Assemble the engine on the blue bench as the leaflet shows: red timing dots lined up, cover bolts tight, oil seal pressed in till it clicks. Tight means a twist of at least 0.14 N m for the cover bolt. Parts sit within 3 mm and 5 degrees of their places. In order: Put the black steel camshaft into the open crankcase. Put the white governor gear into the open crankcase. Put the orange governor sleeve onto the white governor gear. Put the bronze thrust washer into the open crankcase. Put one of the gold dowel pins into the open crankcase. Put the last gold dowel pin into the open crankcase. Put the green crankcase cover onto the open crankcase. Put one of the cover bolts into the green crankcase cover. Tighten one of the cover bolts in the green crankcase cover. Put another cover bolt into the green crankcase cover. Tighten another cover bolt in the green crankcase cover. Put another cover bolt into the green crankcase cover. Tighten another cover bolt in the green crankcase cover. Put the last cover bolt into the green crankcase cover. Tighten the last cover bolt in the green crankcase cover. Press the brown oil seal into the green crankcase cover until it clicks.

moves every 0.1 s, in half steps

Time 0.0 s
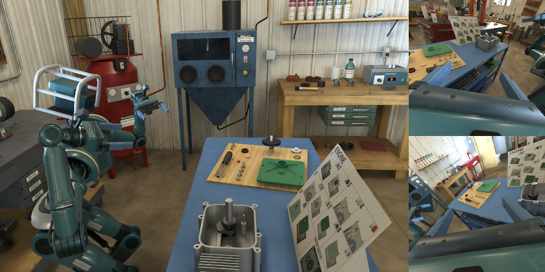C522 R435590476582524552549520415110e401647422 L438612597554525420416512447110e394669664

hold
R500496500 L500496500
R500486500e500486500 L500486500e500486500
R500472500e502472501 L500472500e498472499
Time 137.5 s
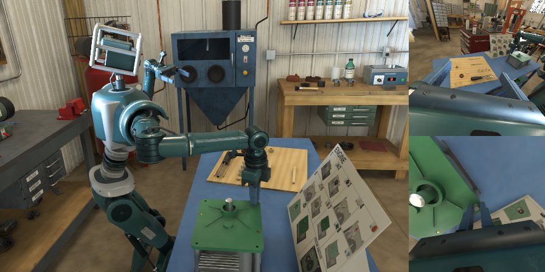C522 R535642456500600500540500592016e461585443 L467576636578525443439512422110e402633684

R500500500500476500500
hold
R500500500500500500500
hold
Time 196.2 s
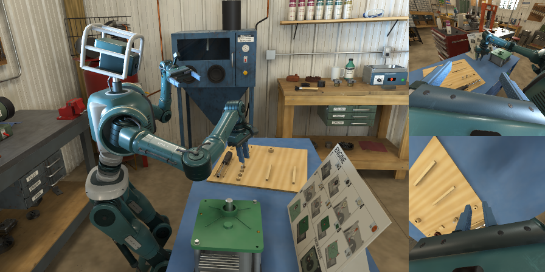C522 R535639526515599503440511421025e492608460 L479576611558525422418512443110e433634672

R495524601496466517500e543488578
R496530604496468517500e540486586
R497536603494470515500e534494594
R503548597495474511500
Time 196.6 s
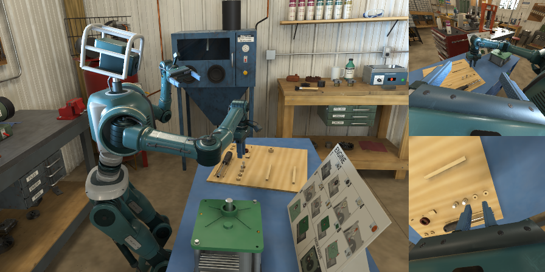C522 R534646548502600500459501409025e500606479 L479576611558525422418512443110e433634672

R507558588498480506500
R508562559501490503500
R507556529
R504536508
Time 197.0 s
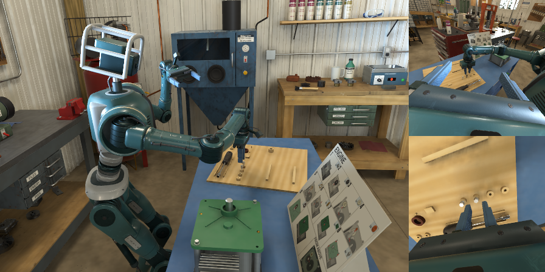C522 R536658559500600500466500406025e502611492 L479576611558525422418512443110e433634672

R502514501
R501502498
hold
hold
R503512499500494500500
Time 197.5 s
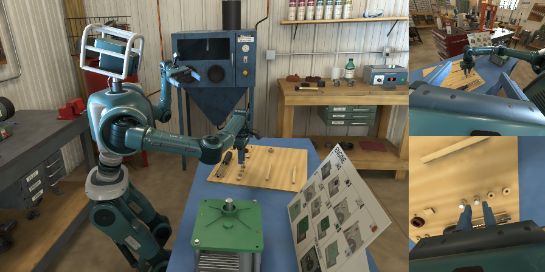C522 R536658559500600500465501406025e502611492 L479576611558525422418512443110e433634672

R503524499500490500500
R503530499500492500500
R501526498
R500516500
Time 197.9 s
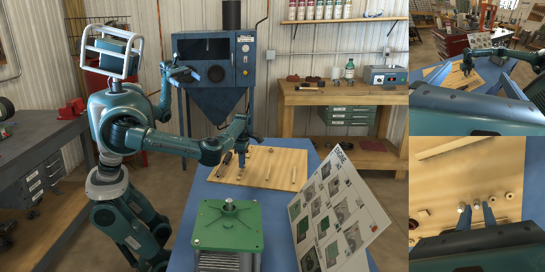C522 R536664559500600500470500404025e501614492 L479576611558525422418512443110e433634672

hold
hold
R500500500500498500475
hold
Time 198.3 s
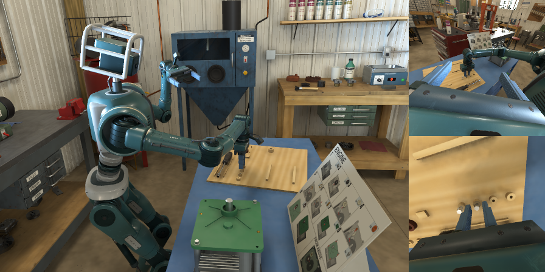C522 R536665559500600500471501404022e501614492 L479576611558525422418512443110e433634672

hold
hold
hold
hold
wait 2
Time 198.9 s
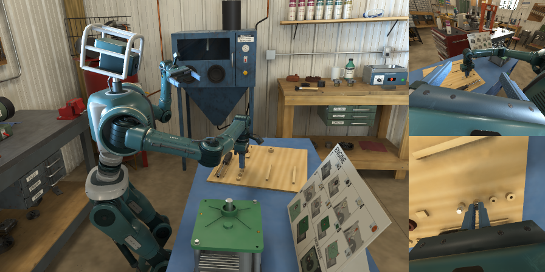C522 R536665559500600500471501404009e501614492 L479576611558525422418512443110e433634672

R500486500
R501470498
R501452496
R500442490498498499500
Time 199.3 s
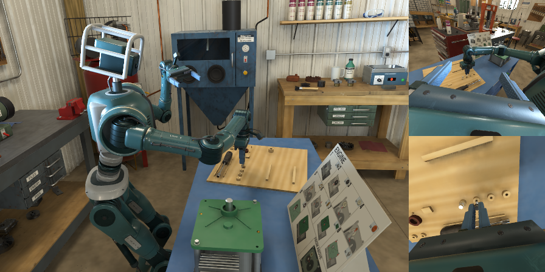C522 R536657558501600500471501404009e502611491 L479576611558525422418512443110e433634672

R502438465502488494500
R506442439502474490500
R508454425503468485500
R508466428503468482500
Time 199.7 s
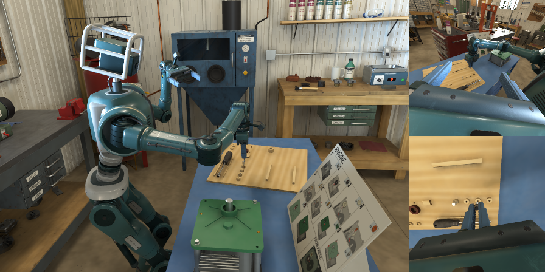C522 R538646545509599503490504401009e501606480 L479576611558525422418512443110e433634672

R512474433502470480500
R514478434500470478500
R514480434497470476500
R513482436494470477500
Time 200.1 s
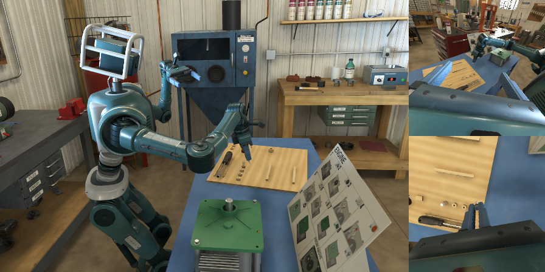C522 R541641531525597507513504401009e495604464 L479576611558525422418512443110e433634672

R513482436492470480500
R513484436489470480500
R513484436485470483500
R510486436484470484500
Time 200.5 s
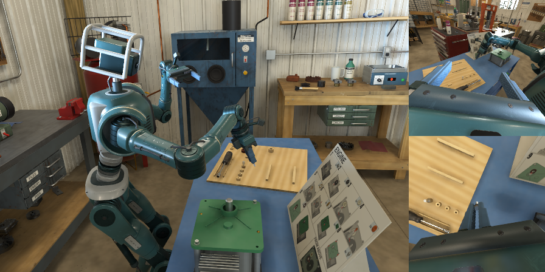C522 R543638518536593506535492407009e487603452 L479576611558525422418512443110e433634672

R509486434484470489500
R508486432481470492500
R505488433479468495500
R505490433477468498500
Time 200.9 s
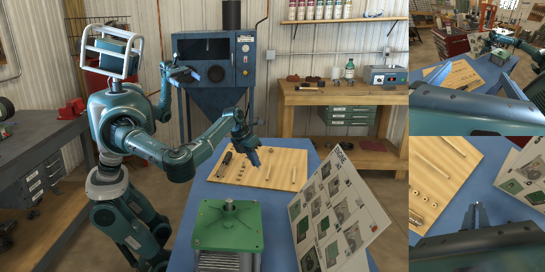C522 R545635503540591502555477420009e480600443 L479576611558525422418512443110e433634672

R505490433478468500500
R502490433478470500500
R502490433478470500500
R501490435477468501500
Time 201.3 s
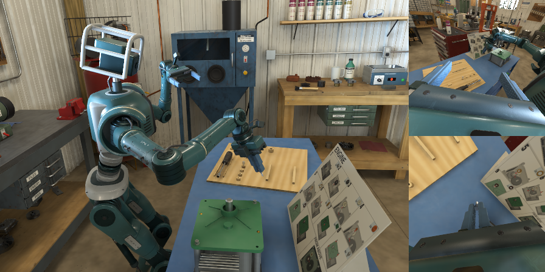C522 R545633489540591497572466439009e473599438 L479576611558525422418512443110e433634672

R499490434478468504500
R498492433478470504500
R495492433479470502500
R495492433479468502500
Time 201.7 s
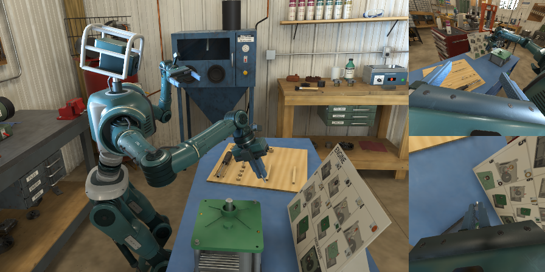C522 R545631475540591492584460463009e467597433 L479576611558525422418512443110e433634672

R493492432478468504500
R492494431478470507500
R491494433480470508500
R488494433482468512500
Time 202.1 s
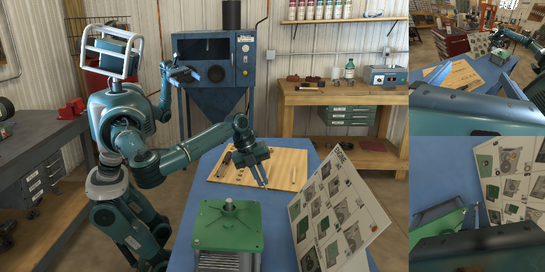C522 R543630460537592487592461490009e460596430 L479576611558525422418512443110e433634672

R485496434484468516500
R484496435487470518500
R484496435491470520500
R484498435492470522500
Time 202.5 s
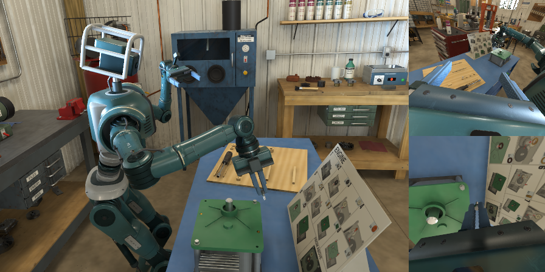C522 R540629446527595487596475514009e456596428 L479576611558525422418512443110e433634672

R481500436495470521500
R480500438498470523500
R480500435501470523500
R480500435504470522500
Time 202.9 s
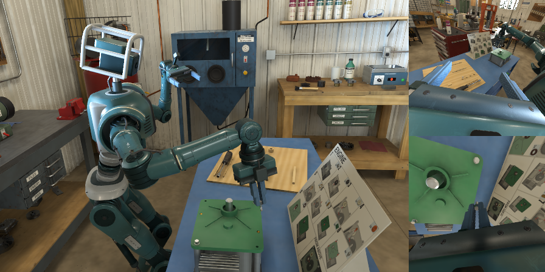C522 R535629432513599492593490536009e456595428 L479576611558525422418512443110e433634672

R478502429505468521500
R479504425506468519500
R482510414505470513500
R483516413505474511500
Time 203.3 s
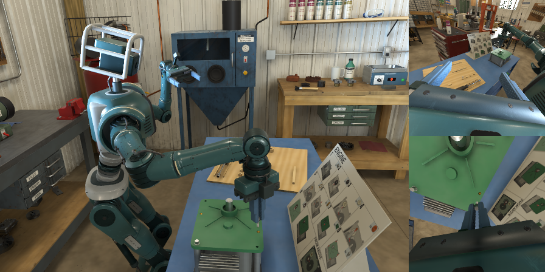C522 R531630415502600500583498555009e458595429 L479576611558525422418512443110e433634672

R487526430503484507500
R495534455499494502500
R498526479
R500510493
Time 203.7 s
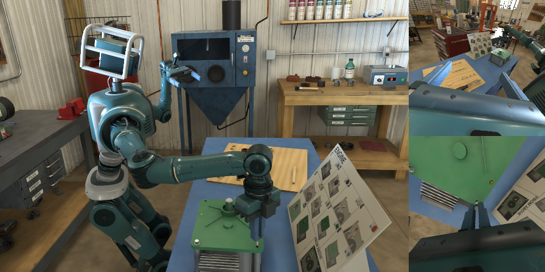C522 R530636407500600500581500559009e460596430 L479576611558525422418512443110e433634672

hold
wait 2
R499502502
R499506502
R498510499
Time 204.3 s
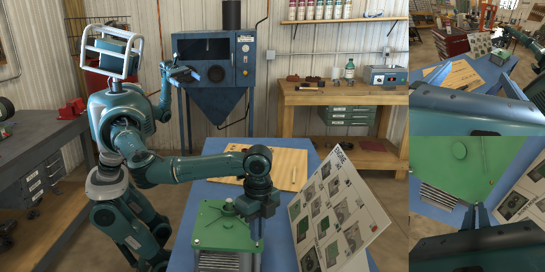C522 R530636407500600500581500559009e459596429 L479576611558525422418512443110e433634672

R500510500
R500510500
R500510500
R500510500
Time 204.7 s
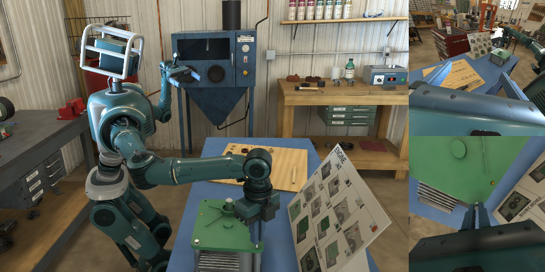C522 R530638407500600500581500559009e459596429 L479576611558525422418512443110e433634672

R500508500
R500508500
R502510501
R502510501
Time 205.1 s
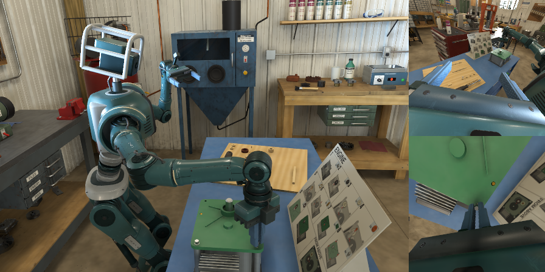C522 R530640407501600500581500559009e459597429 L479576611558525422418512443110e433634672

R500510500
R500508500
R500504500
hold
R500500500
hold
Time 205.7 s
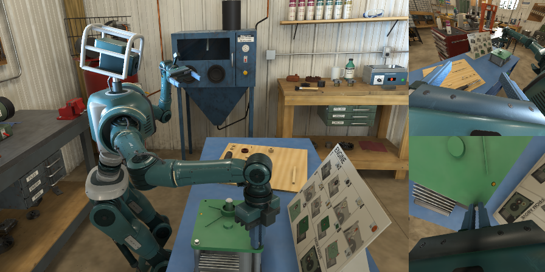C522 R530641407500600500581500559009e459597429 L479576611558525422418512443110e433634672

hold
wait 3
R502500501500514500500
R501500503500534500500
R501500503502566501500
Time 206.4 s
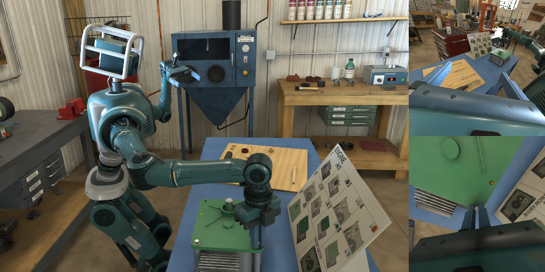C522 R530641407500600500587500549009e459597429 L479576611558525422418512443110e433634672

R501500503503594499500
R502500501503608499500
R501500503503610499500
R501500503501612498500
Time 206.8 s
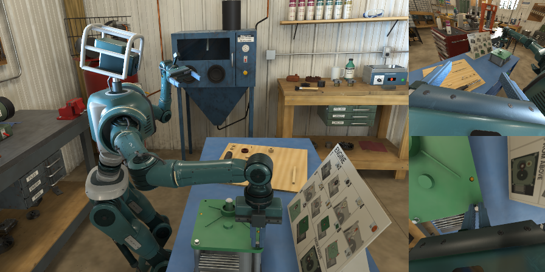C522 R530641407500600500597500477009e459597429 L479576611558525422418512443110e433634672

R499500502501610498500
R499500502503610499500
R499500502503612499500
R499500502503612499500
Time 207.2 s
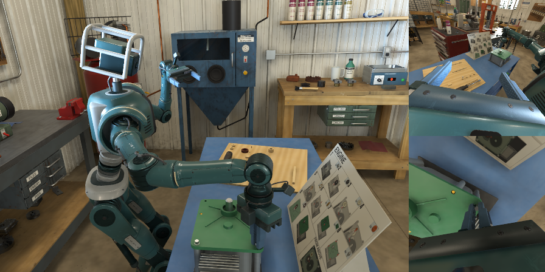C522 R530641407500600500549500413009e459598429 L479576611558525422418512443110e433634672

R499500502501610498500
R499500502503610499500
R499500502503610499500
R499500504502610501500
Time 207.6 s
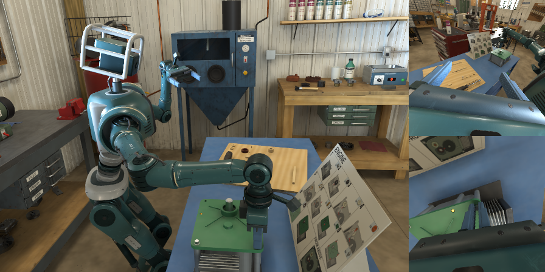C522 R530642407501600500470500405009e459598429 L479576611558525422418512443110e433634672

R499500504502612501500
R499500504503612499500
R499500504503610499500
R499500504503610499500e499496497
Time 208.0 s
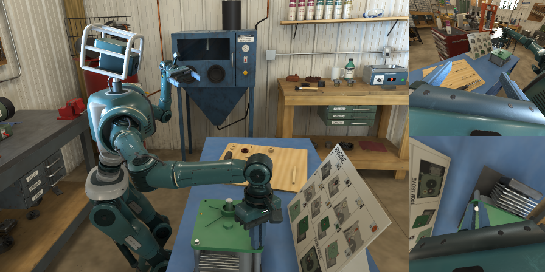C522 R530642407500600499410500457009e459598429 L479576611558525422418512443110e433634672

R499500504503610499500
R499500504503610499500
R499500504503610499500
R499500504504610498500
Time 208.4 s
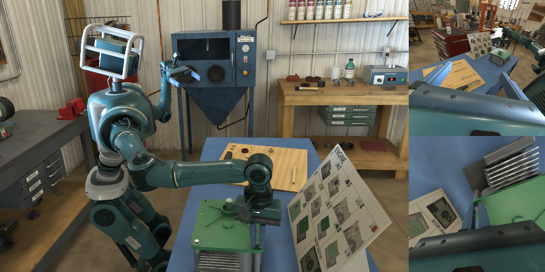C522 R530642407500600499407500537009e459598429 L479576611558525422418512443110e433634672

R501500506504610498500
R502500504503612499500
R502500504503604499510
R502500504503564499507
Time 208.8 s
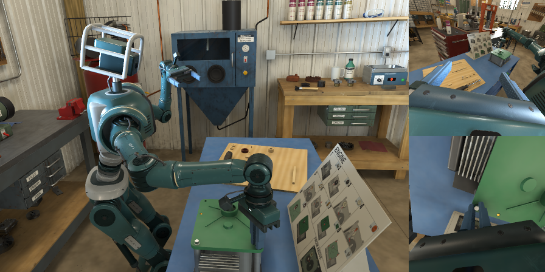C522 R530642407500600500462500592015e459598429 L479576611558525422418512443110e433634672

R500500500500524500500
R498500499500504500500
R498500499500492500500
R500500500500454500500
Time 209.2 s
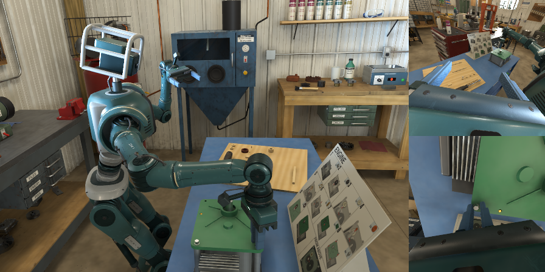C522 R530642407500600500470500595016e459598429 L479576611558525422418512443110e433634672

R500500500500414500500
R500500500500396500500
R500500500497392501500
R500500500497392501500
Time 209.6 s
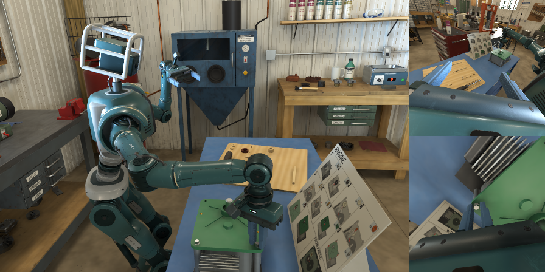C522 R530642407500600500415500553016e459598429 L479576611558525422418512443110e433634672

R500500500497392501500e497494498
R500500500500390500500
R500500500500390500500
R500500500498392499500
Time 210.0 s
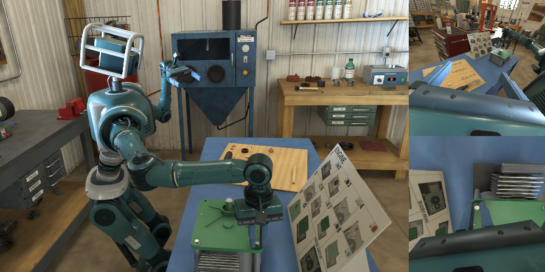C522 R530642407500600500403500476016e459598429 L479576611558525422418512443110e433634672

R500500500497392501500
R500500500497392501500
R500500500499390502500
R500500500500390500500
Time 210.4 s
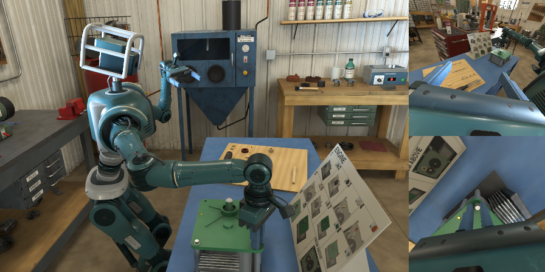C522 R530642407500600500450500413016e459598429 L479576611558525422418512443110e433634672

R500500500500392500500
R500500500497392501500
R500500500497392501500
R500500500500392500500
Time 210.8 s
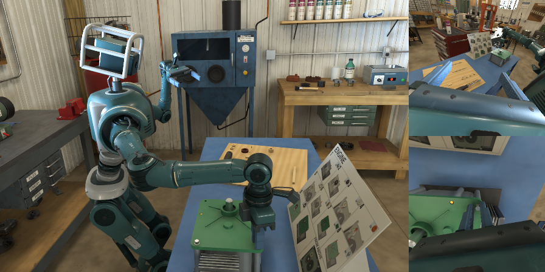C522 R530642407500600500528500404016e459598429 L479576611558525422418512443110e433634672

R498500499500390500500
R500500500497390501500
R500500500497392501500
R500500500499392502500
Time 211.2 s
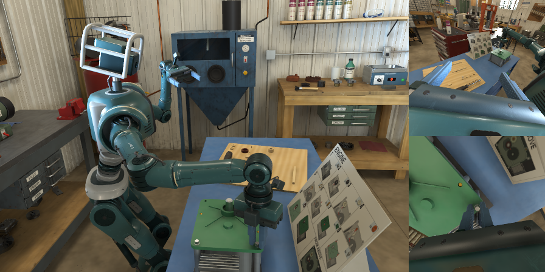C522 R530642407500600500589499454016e459598429 L479576611558525422418512443110e433634672

R500500500500392500500
R500500500500390500500
R500500500497390501500
R500500500497390501500
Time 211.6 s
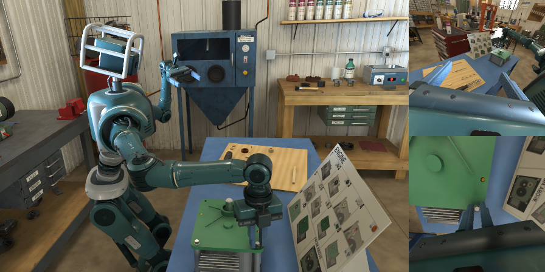C522 R530642407500600500595500532016e459598429 L479576611558525422418512443110e433634672

R500500500499400502500e499494497
R500500500500436500500
hold
R500500500500496500500
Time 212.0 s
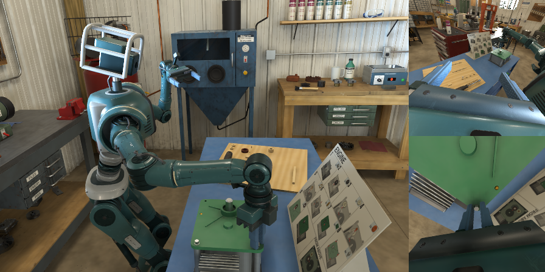C522 R530642407501600500569499573016e459597429 L479576611558525422418512443110e433634672

hold
hold
R500500500500502500484
hold
R500500500500500500500
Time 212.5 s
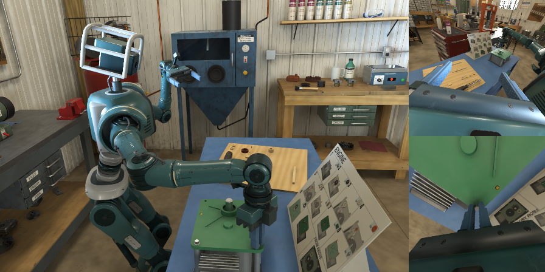C522 R530642407500600500569500572010e459597429 L479576611558525422418512443110e433634672

hold
R502500501500506500500
R502500501500544500500
R502502501501586498500
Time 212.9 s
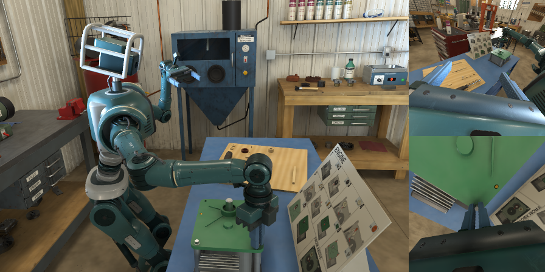C522 R530642407500600500578500563009e459597429 L479576611558525422418512443110e433634672

R502502501503606499500
R502500501503608499500
R502500501503608499500
R500500500501608498500
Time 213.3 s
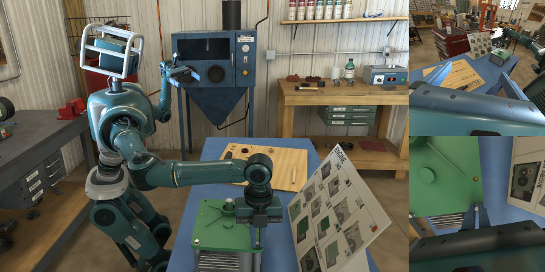C522 R530642407500600500599500489009e459598429 L479576611558525422418512443110e433634672

R500502500501610498500
R500502500501610498500
R499500502503608499500
R499500502503608499500
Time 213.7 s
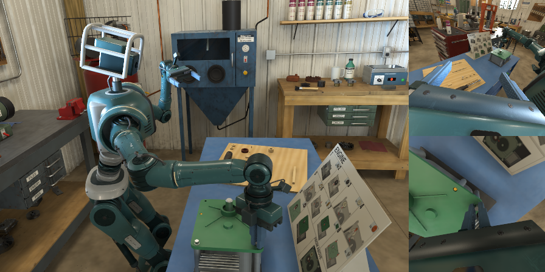C522 R530642407501600500561499421009e459598429 L479576611558525422418512443110e433634672

R499500502502610501500
R499500502502610501500
R498500503503608499500
R498500503503608499500
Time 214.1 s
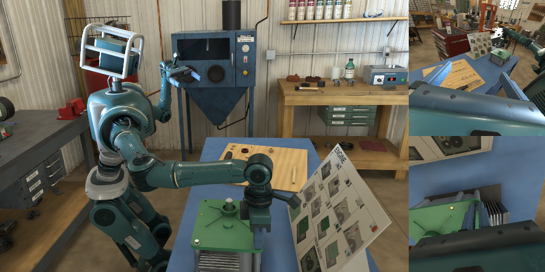C522 R531642407501600500485500401009e459598429 L479576611558525422418512443110e433634672

R498500503503608499500e498494499 Le502500501
R498500503503610499500
R498500503503610499500
R499502504504608501500
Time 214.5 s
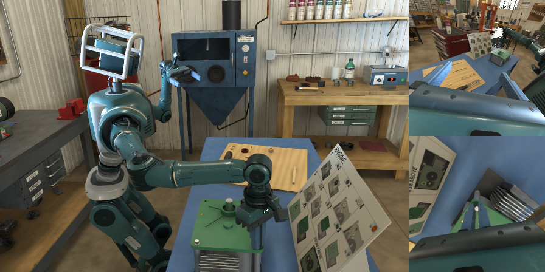C522 R530642407501600499418500443009e459598429 L479576611558525422418512443110e433634672

R499500504504608501500
R499500504503608499500
R499500504503608499500
R499500504503608499500
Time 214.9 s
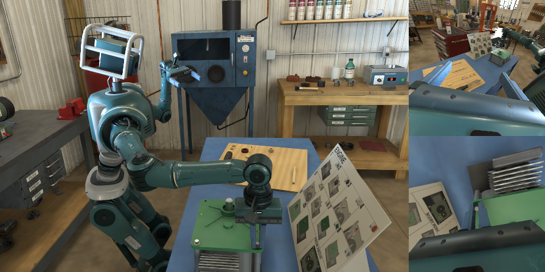C522 R530642407501600499402501519009e459598429 L479576611558525422418512443110e433634672

R501500506503608499500
R501500506503608499500
R501500506503608499500
R502500504504602498510
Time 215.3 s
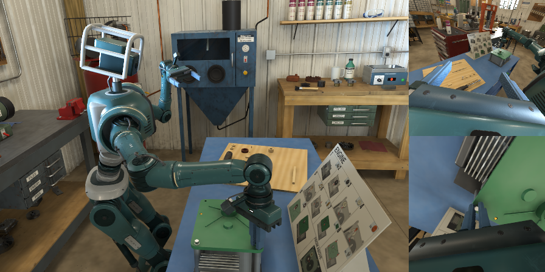C522 R530642407500600499446501584009e459598429 L479576611558525422418512443110e433634672

R502500504503564499507
R500500500500524500500
hold
R498500499500494500500
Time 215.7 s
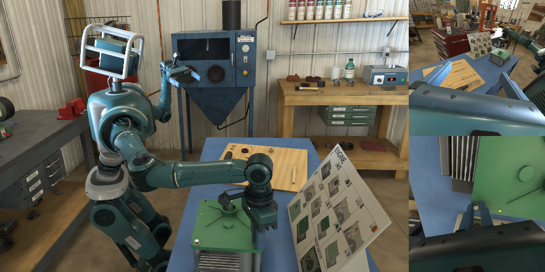C522 R530642407500600500472501596016e459598429 L479576611558525422418512443110e433634672

R498500499500456500500
R500500500500414500500
R500500500500394500500
R500502500499392502500
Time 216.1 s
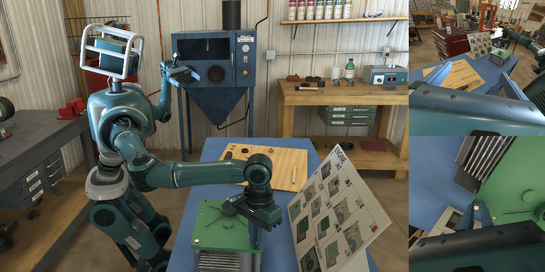C522 R530642407500600500428500569016e459598429 L479576611558525422418512443110e433634672

R500500500497392501500
R500500500498390499500e497492498 Le500502500
R500500500498390499500
R500500500499392502500
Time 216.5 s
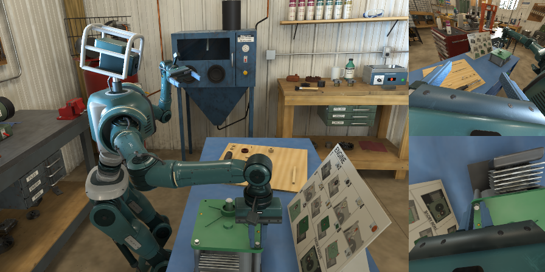C522 R530642407501600500400501496016e459597429 L479576611558525422418512443110e433634672

R500500500499392502500
R500500500498392499500
R500500500498392499500
R500500500497390501500
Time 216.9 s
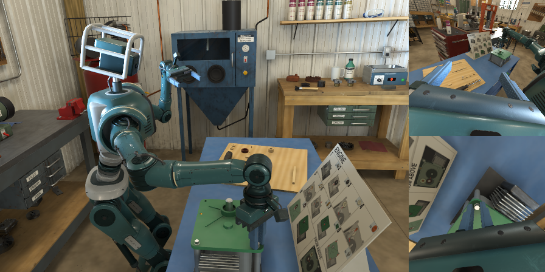C522 R530642407501600500433500426016e459598429 L479576611558525422418512443110e433634672

R502500501499390502500
R500500500499392502500
R500500500500392500500
R498500499498390499500
